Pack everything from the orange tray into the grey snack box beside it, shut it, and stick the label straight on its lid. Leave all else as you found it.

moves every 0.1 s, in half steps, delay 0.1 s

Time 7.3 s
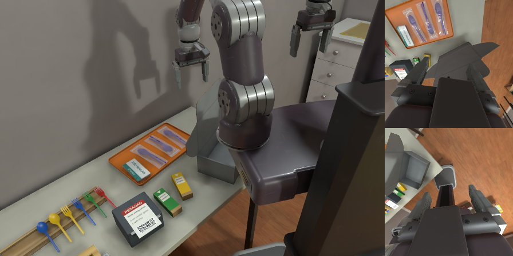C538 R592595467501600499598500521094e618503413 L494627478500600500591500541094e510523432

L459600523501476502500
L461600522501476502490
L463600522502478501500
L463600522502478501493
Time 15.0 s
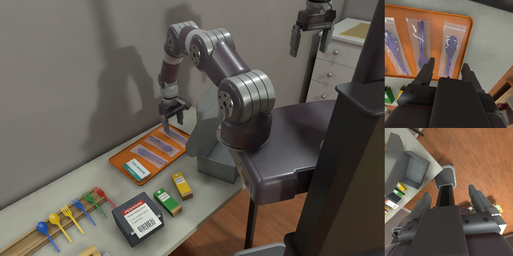C538 R592595467501600499598500521094e618503413 L473684494500600500573500569068e493572455

hold
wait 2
L503496497
L503496495
hold
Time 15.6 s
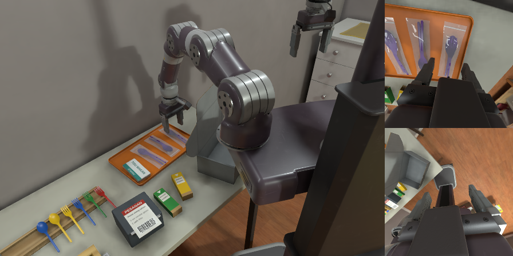C538 R592595467501600499598500521094e618503413 L473684494500600500573500569068e493572455

hold
hold
L501514498500500500497
L501532496
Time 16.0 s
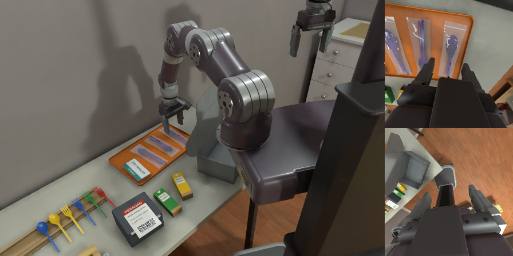C538 R592595467501600499598500521094e618503413 L473685493500600499573500569068e493573455

L501540496
L499534498502500501497
L499524498
L499516498
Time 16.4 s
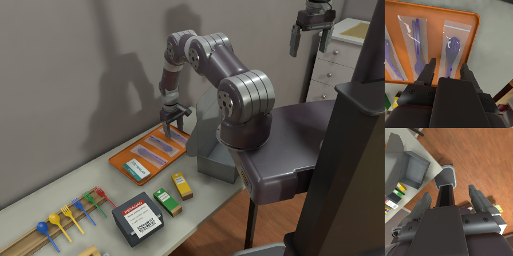C538 R592595467501600499598500521094e618503413 L473693493500600500573500568062e492579455

L499508496
L496502493
L493500492
L493502492
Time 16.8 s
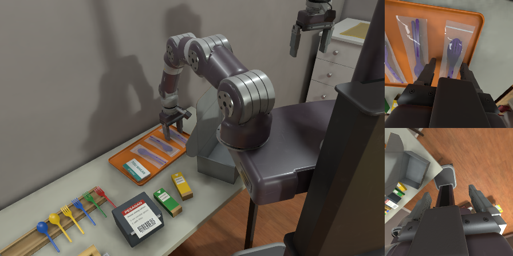C538 R592595467501600499598500521094e618503413 L472694492500600500573500569062e492581455

L499504496
L505506503
L505508503
L504510499
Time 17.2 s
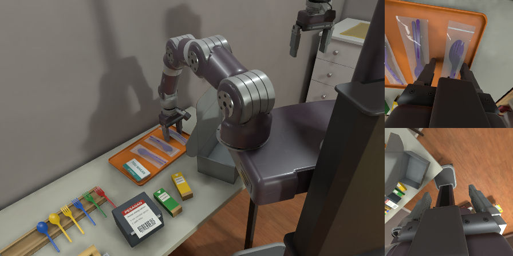C538 R592595467501600499598500521094e618503413 L472696492500600500573500569062e492582455

L501506498
hold
hold
L502498499500500500497
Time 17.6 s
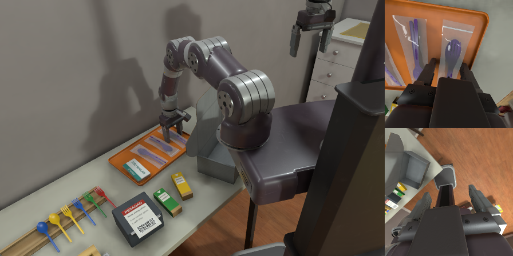C538 R592595467501600499598500521094e618503413 L472697492500600500573500569062e491583455

hold
L502498499500500500497
hold
L501498498500500500497
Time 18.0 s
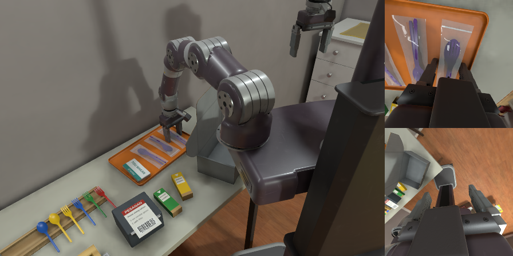C538 R592595467501600499598500521094e618503413 L472697492500600500573500569056e492583455

hold
L501498498500500500497
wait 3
L502468499
L501434498500502500500
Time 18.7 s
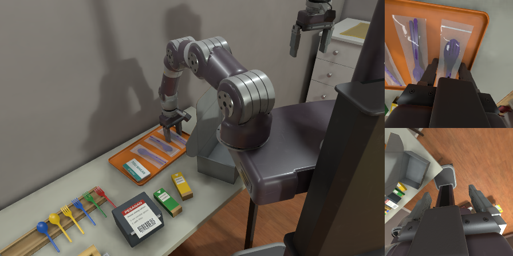C538 R592595467501600499598500521094e618503413 L472696492500600500573500569053e492581455

L508406493500510500500
L517394488500520500500
L526388484500530500500
L531390478500536500500
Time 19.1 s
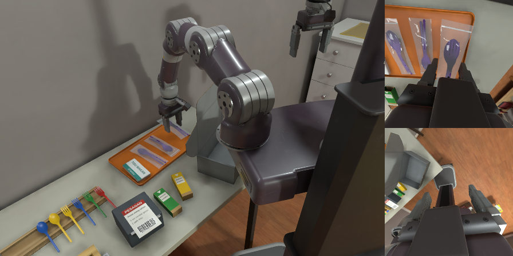C538 R592595467501600499598500521094e618503413 L474677491500600501579500561053e494561452

L535390477498540499500
L535392477498540499500
L533392477498540499500
L533390477499540498500
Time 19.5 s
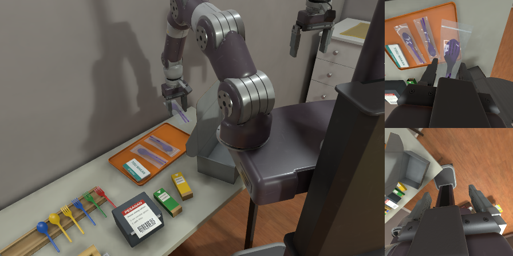C538 R592595467501600499598500521094e618503413 L480657487500600501592500539053e499545447

L535392477499540498500
L537392476498540501500
L539394476498540501500
L544398472498540499500
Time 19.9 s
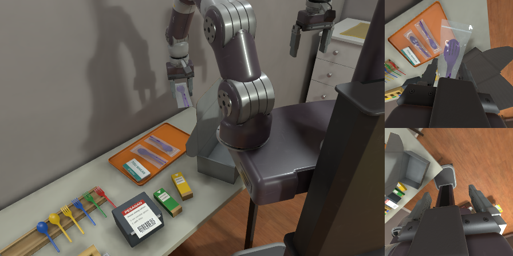C538 R592595467501600499598500521094e618503413 L488631482499600501600501508053e509524433

L556410464498540499500
L570424456498540499500
L584446447499536498500
L593466442499530498500
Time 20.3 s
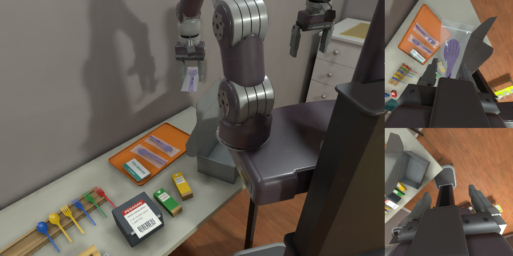C538 R592595467501600499598500521094e617503413 L501614474499600501598501479053e519513419

L598484438498526499500
L598498438498524499500
L595518442498522499500
L587538444499520498500
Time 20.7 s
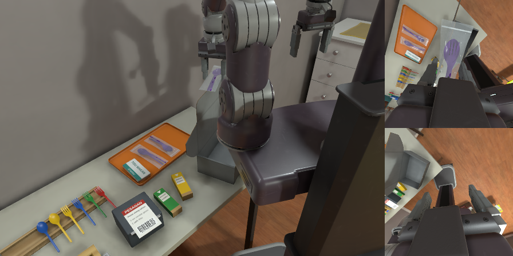C538 R592595467501600499598500521094e617503413 L519611463499600501593501463053e525509410

L568566454499516498500
L544590468499510498500
L522604483499506498500e511540578
L503610491e507552592
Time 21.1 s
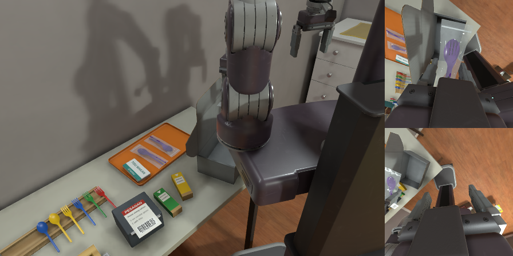C538 R592595467501600499598500521094e617503413 L533625454499600500588501453053e530511412

L496612495e505564597
L495614497e504576595
Re500500500 L495612497e501586585
Re500498500 L493610498e498594570
